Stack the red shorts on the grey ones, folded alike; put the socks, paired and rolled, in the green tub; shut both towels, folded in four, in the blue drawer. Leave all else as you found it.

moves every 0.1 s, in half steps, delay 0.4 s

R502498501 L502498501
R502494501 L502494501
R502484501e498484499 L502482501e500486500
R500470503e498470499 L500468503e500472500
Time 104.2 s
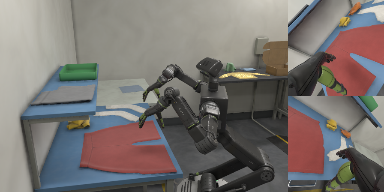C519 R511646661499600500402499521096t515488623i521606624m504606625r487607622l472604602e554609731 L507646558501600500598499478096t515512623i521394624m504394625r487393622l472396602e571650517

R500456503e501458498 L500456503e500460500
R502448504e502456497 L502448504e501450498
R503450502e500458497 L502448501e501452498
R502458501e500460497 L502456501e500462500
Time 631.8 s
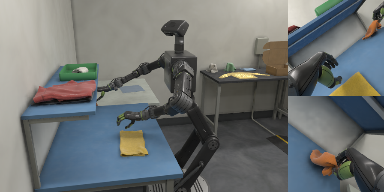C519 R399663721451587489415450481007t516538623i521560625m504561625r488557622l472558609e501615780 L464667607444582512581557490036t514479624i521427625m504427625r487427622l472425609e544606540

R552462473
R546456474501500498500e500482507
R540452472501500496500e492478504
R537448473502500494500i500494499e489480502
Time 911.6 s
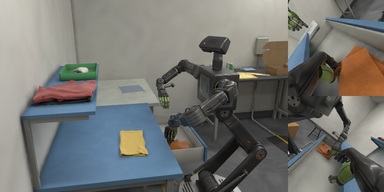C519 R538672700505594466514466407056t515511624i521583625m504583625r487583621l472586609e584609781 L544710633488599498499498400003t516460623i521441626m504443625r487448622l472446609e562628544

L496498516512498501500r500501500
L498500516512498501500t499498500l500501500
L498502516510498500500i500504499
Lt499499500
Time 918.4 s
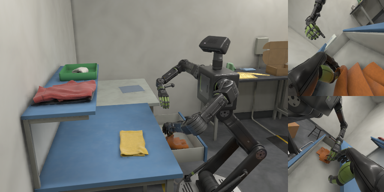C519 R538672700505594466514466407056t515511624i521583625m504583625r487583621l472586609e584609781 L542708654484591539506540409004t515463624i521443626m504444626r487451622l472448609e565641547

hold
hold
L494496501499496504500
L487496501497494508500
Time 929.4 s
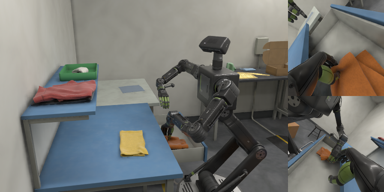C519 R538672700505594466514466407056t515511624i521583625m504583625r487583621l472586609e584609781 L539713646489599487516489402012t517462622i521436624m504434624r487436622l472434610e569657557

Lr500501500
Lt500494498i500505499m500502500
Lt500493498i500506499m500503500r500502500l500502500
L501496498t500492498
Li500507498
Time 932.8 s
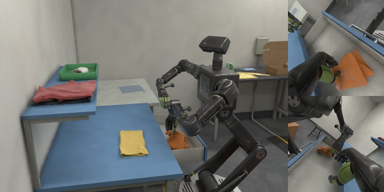C519 R538672700505594466514466407056t515511624i521583625m504583625r487583621l472586609e584609781 L548698638496594467503467406007t517461623i521439625m504440625r487444621l473442609e561647557

hold
hold
hold
hold
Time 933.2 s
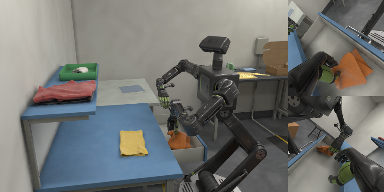C519 R538672700505594466514466407056t515511624i521583625m504583625r487583621l472586609e584609781 L550697637496594465500465406007t518461623i521439625m504440625r487444621l473442609e561647557

Lt499491497i499507498l500499500
Lt498499499i500503499m501500500r500496500l500496500
Lt498506501i500499500m500497500r500494500l500493500
Lt497507501r500493500
Lt497507501i500499501m500497501l500496500
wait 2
Lt500499500m500501500
hold
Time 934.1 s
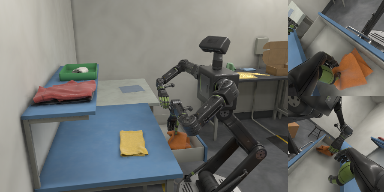C519 R538672700505594466514466407056t515511624i521583625m504583625r487583621l472586609e584609781 L550697637496594465500465406014t516467624i521438625m504438625r487438621l473436609e561647557

hold
hold
hold
hold
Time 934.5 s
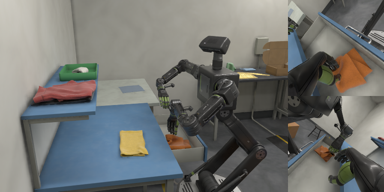C519 R538672700505594466514466407056t515511624i521583625m504583625r487583621l472586609e584609781 L550697637496594465500465406019t514471625i521437626m504436626r487436621l473435609e561647557

hold
L504474488510496500500t500501500i500498500m500498500r500499500l500498500e510488473
R504498495t500499500i500501500m500501500r500501500 L503450475522494501500t500504500i500496500m500495500r500496500l500496500e523476448
R512504474504500501500 L503446465523492502500l500496500
R519512450507500500500l501501500 L505452462522492501500t501505500i500496500m500496500r500496500l500496500
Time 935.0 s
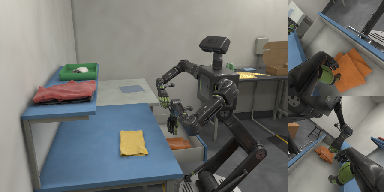C519 R538672700505594466514466407056t515511624i521583625m504583625r487583621l472586609e584609781 L550697637496594465500465406017t515469624i521437626m504437625r487436621l473435609e561647557

R520518441507500500500t500499500m500501500r500501500 L504460456520494500500i500497500m500497500r500497500l500497500
R520518441507500500500t500499500i500501500m500501500 L502468452520494500500t500504500i500496500m500496500r500496500l500496500
R521520444507500500500 L504472446518494498500t500503500
R521522444507500500500t500499500i500501500m500501500r500501500l500501500 L506474440517494500500t500504500i500496500m500496500r500496500l500496500
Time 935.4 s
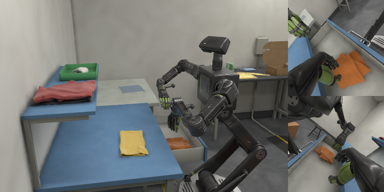C519 R540674696505595468514468406058t515510624i521583625m504583625r487584621l472586609e583609780 L551688632497598478505478402024t514473624i521434626m504433625r487433621l473431609e566643548

R521524444507500500500 L506476433517494500500t500503500
R523524445507500500500t500499500i500501500m500501500r500501500e456534478 L507480429518496498500t500504500i500496500m500496500r500496500l500496500
R521526446507500500500 L508486424518494498500
R520530448506502499500t500499500i500501500m500501500r500501500l500501500 L507490426516494499500
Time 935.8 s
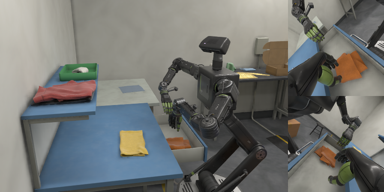C519 R543678685506596473514472405059t515510624i521584625m504584625r487584621l473587609e571605776 L551682624498600491509491401032t515476624i521430626m504429625r487429621l473427609e579638534

R521530446506500499500e451536462 L505494452e546480484
R520534448507500500500t500499500i500501500m500501500r500501500e460552464 Le516488492
R517538456507500500500e459544458 L500500500500500500500
R513538458506500499500e463542459 L499498502
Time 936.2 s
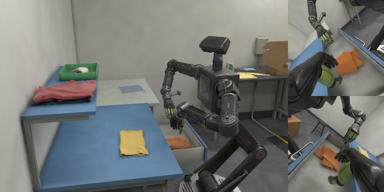C519 R548685671506598479514478403061t515509624i521585625m504585625r487585621l473588609e559607769 L553678607499600506514506401040t515481624i521425626m504425626r487425621l473423610e598630522

R511544464e479556468
R511546468503500500500e493568475
R510552475502500501500e504574481
R508554479e511570485
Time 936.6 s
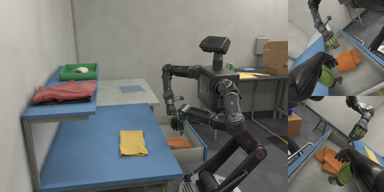C519 R552693660507598484514483402062t515508624i521586625m504586625r487586621l473589609e548615760 L553677603499600509515509401041t515481624i521425626m504425626r487424621l473423610e604627519

R505534489e510544490
hold
hold
hold
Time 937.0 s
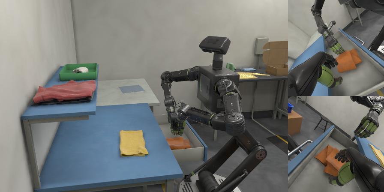C519 R554704653508599486514485402062t515508624i521586625m504586625r487586621l473589609e545629753 L553678603499600509515509401041t515481624i521425626m504425626r487424621l473423610e604627520

hold
hold
R500498503 L503498502
hold
R500498503
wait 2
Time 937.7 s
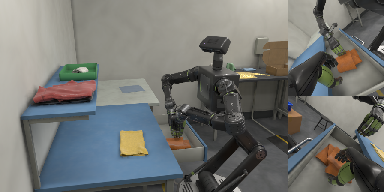C519 R555707652508599486514485402062t515508624i521586625m504586625r487586621l473589609e546634752 L553677603499600509515509401041t515481624i521425626m504425626r487424621l473423610e604627520

hold
R502508501
R503516500
R504518498498500499500
R501516498497500500500
R500512500
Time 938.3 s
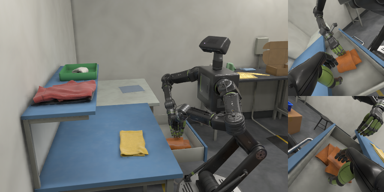C519 R554707652508599485514485402062t515508624i521586625m504586625r487586621l473589609e546634753 L553677603499600509515509401041t515481624i521425626m504425626r487424621l473423610e604627520

R502510501
R502508501497500500500
R502508501t500501500i500499500r500496500l500495500
R502504501498502499500t501508500i500496500m500498500r500494500l500494500
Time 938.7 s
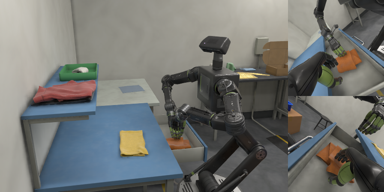C519 R555711652508598485514484402062t515508624i521586625m504586625r487586621l473589609e547636752 L553677603499600509515509401041t515481624i521425626m504425626r487424621l473423610e604627520

R502500497496500499500t500504500m500496500r500496500l500496500
R501498496496500499500t501513499i500493500r500496500l500497500
R502498497496500499500t500501500i500496500m500496500r500498500l500499500
R502498497496500499500t500508499i500495500m500498500r500496500l500496500
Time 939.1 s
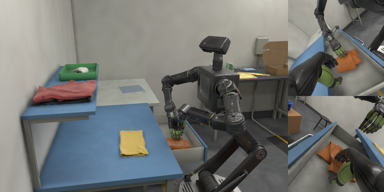C519 R555713652508598483514482403062t515508624i521586625m504586625r487586621l473589609e547637751 L553677603499600509515509401041t515481624i521425626m504425626r487424621l473423610e604627520

R502500497496500499500t501519496i499488498m500493499r500495500l500495500
R502500497496500499500t503534490i499481496m500490498r500495500l500495500e495498496
R502498497t503536487i499479495m500487497r500495500l500495500e497498498
R500498497497502500500t502520493i500487497m500490498r500493500l500493500e498498499
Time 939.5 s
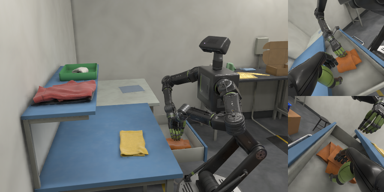C519 R555713651508598480513479403047t516518624i521579625m504582625r487580621l473582609e547638751 L553677603499600509515509401041t515481624i521425626m504425626r487424621l473423610e604627520

R502498497496502499500t500504500i500494500m500494500r500493500l500493500
R502500497496500499500t500495503i500498500m500499501r500496500l500497500
R502500497496500499500t498483506i500504501m500503502r500501500l500502500
R501498498497500500500t498475507i501510502m500506502r500504500l500504500
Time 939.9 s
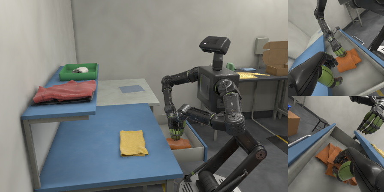C519 R555713650509597478513477404006t517546617i520562622m504572623r487575621l473576609e546637751 L553677603499600509515509401041t515481624i521425626m504425626r487424621l473423610e604627520

Rt498476506r500504500l500504500
Rt499486503
Ri500502500
hold
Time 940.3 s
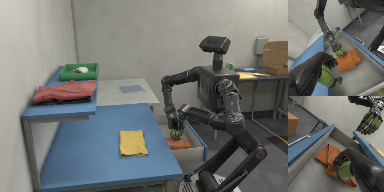C519 R555713649509596475513474404003t517546618i520562623m504567623r487569621l473571609e546637750 L553677603499600509515509401041t515481624i521425626m504425626r487424621l473423610e604627520

R504498501504498501500t500499500i500501500m500501500r500501500l500501500
R506496499516498502500
R503494500525498503500t500496500i500504500m500504500r500503500l500503500
R499494502519500504500i500503500r500503500e504516495
